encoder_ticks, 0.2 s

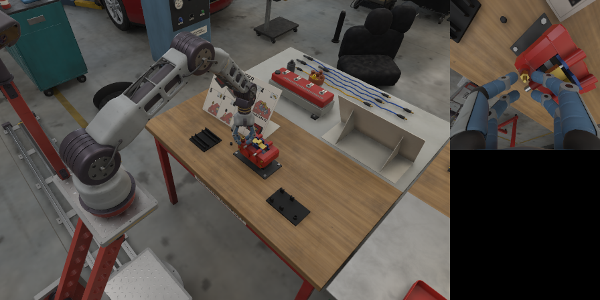R joints -1 64 79 -10 45 51, 729 -20 142, -12 -13 -98, 73 -68 0, 21, tips 18 -18 146, 18 18 146, -18 18 146, -18 -18 147. Torso joints 630. Base. Camera -18 -668 1149, 47 48 -74, 71 -70 -1
2036,2771,2948,1932,2563,2634,21,18,-18,146,18,18,146,-18,18,146,-18,-18,147,630,0,0,2048

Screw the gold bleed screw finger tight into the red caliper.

2028,2758,2980,1872,2501,2369,20,18,-19,146,18,18,146,-18,17,146,-18,-17,147,630,0,0,2048
